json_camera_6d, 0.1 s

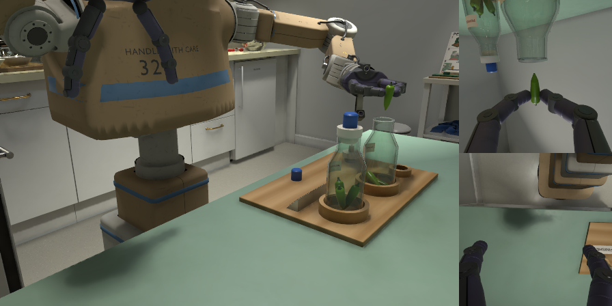R -134 -96 493, 2 95 31, 69 -24 69, 126, tips 0 -74 146, 0 74 147. L 280 -109 671, 4 34 -94, 100 -2 3, 9, tips 0 13 146, 0 -13 147. Base. Camera 302, -2 -95 -31
{"right": {"position": [-0.134, -0.096, 0.493], "rotation": [-0.726, -0.200, 0.658, 0.687, -0.236, 0.687], "gripper": 0.126, "thumb": [0.000, -0.074, 0.146], "index": [0.000, 0.074, 0.147]}, "left": {"position": [0.280, -0.109, 0.671], "rotation": [0.007, 0.942, 0.337, 0.999, -0.020, 0.034], "gripper": 0.009, "thumb": [0.000, 0.013, 0.146], "index": [0.000, -0.013, 0.147]}, "base": [0.000, 0.000, 0.000]}

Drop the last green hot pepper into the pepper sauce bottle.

{"right": {"position": [-0.135, -0.097, 0.493], "rotation": [-0.726, -0.199, 0.658, 0.687, -0.236, 0.687], "gripper": 0.126, "thumb": [0.000, -0.074, 0.146], "index": [0.000, 0.074, 0.147]}, "left": {"position": [0.279, -0.104, 0.672], "rotation": [0.011, 0.950, 0.312, 1.000, -0.019, 0.023], "gripper": 0.000, "thumb": [0.000, 0.009, 0.145], "index": [0.000, -0.008, 0.145]}, "base": [0.000, 0.000, 0.000]}
